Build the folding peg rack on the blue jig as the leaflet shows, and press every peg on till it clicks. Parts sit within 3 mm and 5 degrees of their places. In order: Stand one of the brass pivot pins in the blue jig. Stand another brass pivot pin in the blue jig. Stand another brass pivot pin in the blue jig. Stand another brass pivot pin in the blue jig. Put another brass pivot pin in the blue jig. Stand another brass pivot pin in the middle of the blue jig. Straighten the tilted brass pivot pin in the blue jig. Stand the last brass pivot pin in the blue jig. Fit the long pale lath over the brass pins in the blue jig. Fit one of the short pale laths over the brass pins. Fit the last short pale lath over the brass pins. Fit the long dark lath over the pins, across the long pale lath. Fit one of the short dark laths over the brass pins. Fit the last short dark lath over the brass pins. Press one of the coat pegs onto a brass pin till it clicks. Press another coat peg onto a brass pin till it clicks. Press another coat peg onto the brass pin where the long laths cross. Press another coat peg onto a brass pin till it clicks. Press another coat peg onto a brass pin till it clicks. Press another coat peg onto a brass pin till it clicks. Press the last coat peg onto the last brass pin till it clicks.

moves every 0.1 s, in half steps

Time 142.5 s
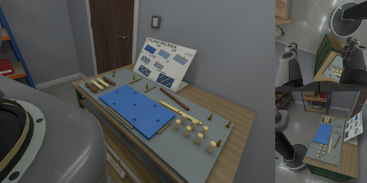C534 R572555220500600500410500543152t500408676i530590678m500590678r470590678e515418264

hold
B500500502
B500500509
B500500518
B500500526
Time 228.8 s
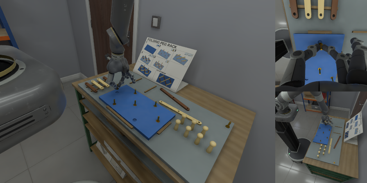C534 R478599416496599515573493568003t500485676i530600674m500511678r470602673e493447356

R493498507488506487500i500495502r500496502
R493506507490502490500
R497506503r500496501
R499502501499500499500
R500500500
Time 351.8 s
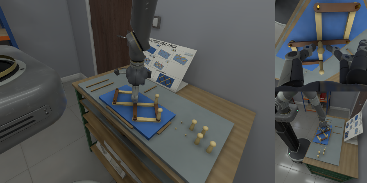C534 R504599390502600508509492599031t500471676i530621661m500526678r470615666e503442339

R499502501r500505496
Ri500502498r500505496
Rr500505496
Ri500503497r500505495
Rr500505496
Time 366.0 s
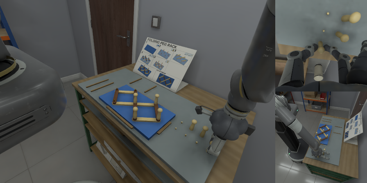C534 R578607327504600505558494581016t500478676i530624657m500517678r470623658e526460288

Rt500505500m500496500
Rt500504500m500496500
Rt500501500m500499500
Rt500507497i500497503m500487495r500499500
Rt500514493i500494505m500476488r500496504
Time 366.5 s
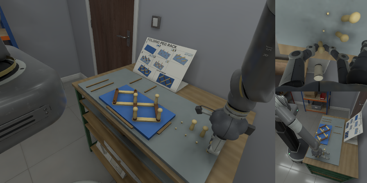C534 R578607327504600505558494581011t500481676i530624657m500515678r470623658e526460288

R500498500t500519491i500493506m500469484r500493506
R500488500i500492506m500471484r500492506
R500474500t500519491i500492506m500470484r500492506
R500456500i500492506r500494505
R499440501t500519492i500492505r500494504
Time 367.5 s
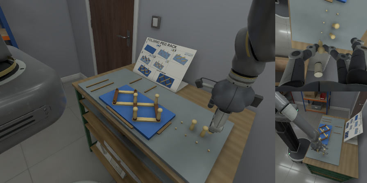C534 R570581332504600505558493581007t500483675i530600674m500513677r470602674e514440287

R418482553i500495502
R412494555
R411498554
R411500554
R412500552e475478540
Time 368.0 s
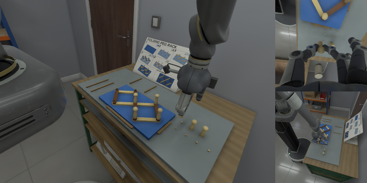C534 R546578347504600505558493581007t500483675i530595676m500513677r470602674e505430299

R413500554e476480542
R412500555e472482549
R409500555e469482554
R409500555e469484554
R412500555
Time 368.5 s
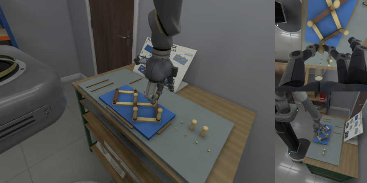C534 R523578361504600505558493581007t500483675i530595676m500513677r470602674e496424314

R411500554
R411500554
R411500554
R413502554
R413506554
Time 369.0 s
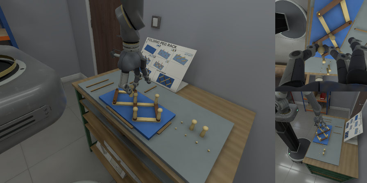C534 R498578376504600505558494581007t500483675i530595676m500513677r470602674e485422330

R418518550e468510560
R426532544e474520566
R448544532
R471550519
R486542508
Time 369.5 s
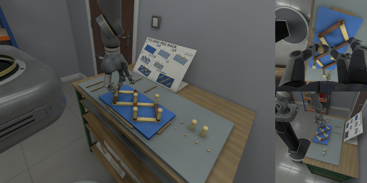C534 R480587388504600505558494581007t500483675i530595676m500513677r470602674e477428348

R496528501
R500512500
hold
hold
hold
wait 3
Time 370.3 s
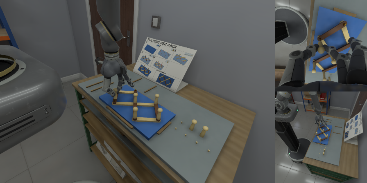C534 R478592389504600505558494581007t500483675i530595676m500513677r470602674e476430352

R494506503500500497500
R488512508500500494500
R488512508500500494500
R494510505
R500510500501500499500
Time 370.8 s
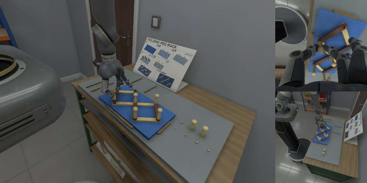C534 R476595390507600505558492581007t500483675i530595676m500513677r470602674e469431358

R501510499
R497512500
R499514501
R500514500
R500516500
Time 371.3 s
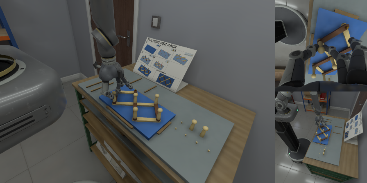C534 R476598390507600506557491581007t500483675i530595676m500513677r470602674e467433361

R500518500
R500516500
R500516500
hold
hold
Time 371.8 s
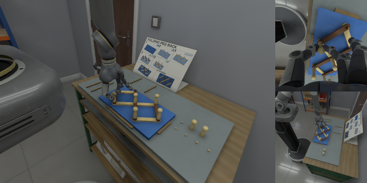C534 R477599390507600506557491581007t500483675i530595676m500513676r470602674e466434363

hold
hold
hold
hold
hold
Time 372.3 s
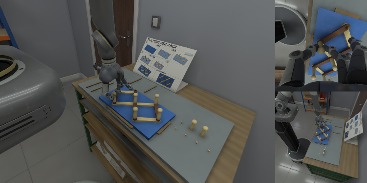C534 R477599390507600506557491581007t500483675i530595676m500513676r470602674e466434363

hold
hold
hold
hold
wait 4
R499518499
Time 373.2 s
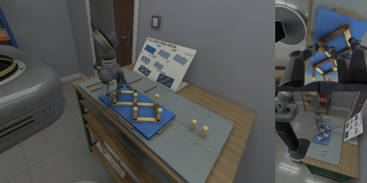C534 R477599390507600506557491581007t500483675i530595676m500513676r470602674e466434363

Rt500514494m500477490r500505497
R500510500t500505498m500491497r500502499
R500496500t500499500m500499499r500501500
R501496499t500498500m500501499
Rt500497500m500501499r500499500
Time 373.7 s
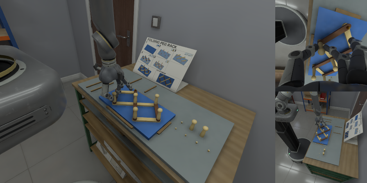C534 R477600390507600506558491581013t500480675i530595676m500516677r470602674e466435363

Rt500497499m500502499r500498501
Rt500491500i500514493m500509500r500511493
Rt500493500i500520489m500509501r500516490
Rt500495501i500520488r500512492
R500498500i500516489r500507494
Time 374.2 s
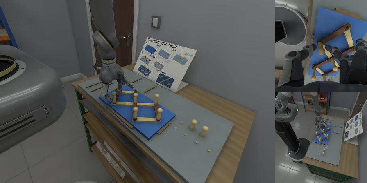C534 R477600390507600506557491581029t500472676i530615665m500525678r470615665e466435363

R500488500i500511491r500505495
R500476500m500501500r500505495
R501462499
R506452497i500502498
R522454491
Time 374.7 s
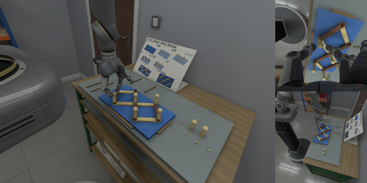C534 R478590390508600506557491581031t500472676i530624657m500526678r470614666e469429355

R543464482e550478439
R566476471
R582486464
R590494462500500503500
R593498462
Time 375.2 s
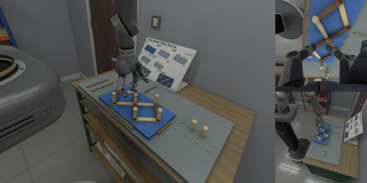C534 R498585381506600506557492581031t500472676i530624657m500526678r470614666e484426339

R596500459
R595500458
R593500459500500500500
R593500459
R596500459
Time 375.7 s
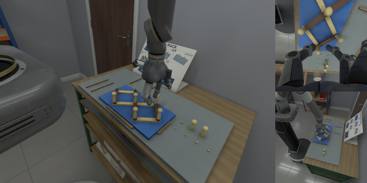C534 R525585369506600506557492582031t500472676i530624657m500526678r470614666e499429322

R595500460e547526439
R595500460500500500500e544528439
R593500459
R592500460500502500500
R595500460500502500500
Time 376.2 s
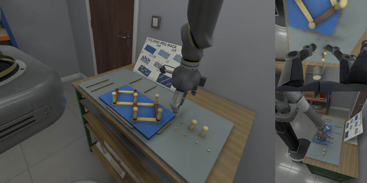C534 R549585359505600506558492581031t500472676i530624657m500526678r470614666e511437307

R595502460
R592504460500500500500
R587514462
R580524466500500500500
R562536475e533552483
